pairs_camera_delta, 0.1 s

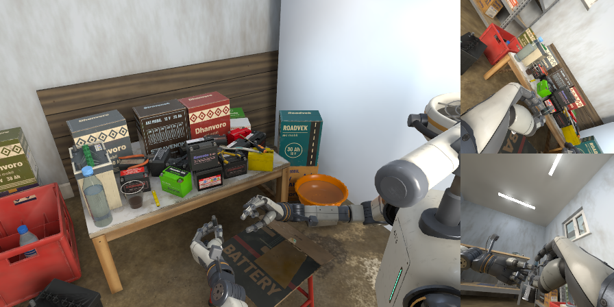R 50 202 896, -75 47 -47, -34 -88 -34, 17, tips 15 25 124, 15 69 125, 7 43 74, -10 41 66, -22 39 59. L -46 214 873, 30 -47 83, 94 -2 -35, 9, tips 16 -34 124, 24 -58 125, 5 -58 125, -10 -43 56, -22 -42 51. Camera 1107, -3 -86 -51

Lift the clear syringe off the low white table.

R: position x=+4 y=+6 z=-2 rotation rx=+8.5 ry=-1.7 rz=+3.0 thumb thumb_x=+0 thumb_y=+0 thumb_z=+0 index index_x=+0 index_y=+0 index_z=+0 middle middle_x=+0 middle_y=+0 middle_z=+0 ring ring_x=+0 ring_y=+0 ring_z=+0 little little_x=+0 little_y=-1 little_z=+0 | L: position x=+3 y=+3 z=-1 rotation rx=-5.5 ry=+1.1 rz=+4.6 grip=-9 thumb thumb_x=+2 thumb_y=-23 thumb_z=-10 index index_x=-2 index_y=+12 index_z=-5 middle middle_x=+1 middle_y=+12 middle_z=-6 ring ring_x=+0 ring_y=+0 ring_z=+0 little little_x=+1 little_y=+1 little_z=+1
